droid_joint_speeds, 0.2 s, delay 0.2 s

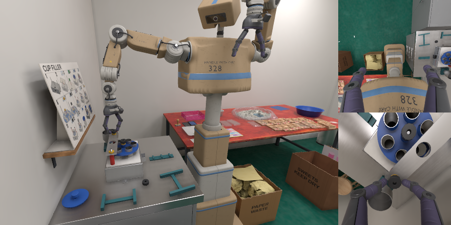R joints 32 113 -100 103 -22 7 133, 40 -631 1039, 0 0 -100, 64 -77 0, 32, tips 0 -25 146, 0 24 147. L joints 160 -13 -118 81 -44 73 -71, 283 -15 1440, 0 0 -100, 0 -100 0, 126, tips 0 75 146, 0 -74 147. Torso joints 740. Base. Camera 941 -549 1409, -92 24 -30, 25 97 0

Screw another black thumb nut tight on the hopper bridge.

[-0.36, -0.01, 0.18, 0.00, 0.19, 0.03, -1.98, 0.69, 0.000, 0.000, 0.000, 0.000, -0.008, 0.001, 0.00, 0.00, 0.00, 0.00, 0.00, 0.00, 0.00, 0.00, 0.000, 0.000, 0.000, 0.000, 0.000, 0.000, 0.000, 0.000, 0.000, 0.00]
